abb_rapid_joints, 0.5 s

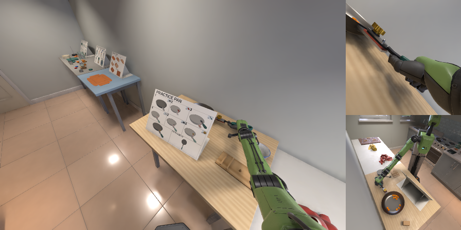R joints 28 32 52 -20 22, 659 -539 6, 39 -33 -86, 81 -31 49, 0, tips 78 74 75, 19 43 64, 5 40 64, -10 36 57. Torso joints 738. Base. Head -6 41. Camera 136 -10 641, 75 -7 -66, -10 -100 0
MoveAbsJ [27.9,32.0,51.5,-19.6,21.6], vmax, fine, tool0;
g_MoveTo 0.0;
Set_thumb [78.3,74.2,74.9];
Set_index [19.4,42.8,63.6];
Set_middle [5.4,39.9,64.4];
Set_ring [-9.8,35.9,56.9];
Set_torso [738.1];
Set_base [0.0,0.0,0.0];
Set_head [-5.7,41.3];

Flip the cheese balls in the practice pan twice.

MoveAbsJ [28.6,31.7,50.1,-18.1,22.1], vmax, fine, tool0;
Set_thumb [71.1,86.5,62.7];
Set_index [20.1,43.6,63.1];
Set_middle [5.4,39.7,63.8];
Set_ring [-9.9,37.8,54.0];
Set_base [0.1,0.0,0.0];
